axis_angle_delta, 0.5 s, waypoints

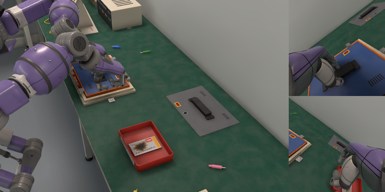R 573 -163 150, 0 0 -100, 94 35 0, 12, tips 18 28 106, 17 66 108, 7 43 74, -10 40 66. L 501 119 46, 3 -2 -100, -95 -31 -2, 25, tips 15 -24 125, 21 -63 125, 4 -63 126, -13 -62 122. Base. Camera 647 -1016 768, 3 80 -61, 100 -5 -2

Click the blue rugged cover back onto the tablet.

right position: 0.0 0.0 0.0; gripper: 1.2; thumb: 0.0 0.1 0.0; index: 0.1 0.0 0.0; middle: 0.0 0.0 0.0; ring: 0.0 0.0 0.0
left position: -0.1 0.0 0.2; gripper: 2.2; thumb: 0.0 -0.1 0.0; index: 0.0 -0.1 0.0; middle: 0.0 0.0 0.0; ring: 0.1 -0.1 0.0
base: 0.0 0.0 0.0
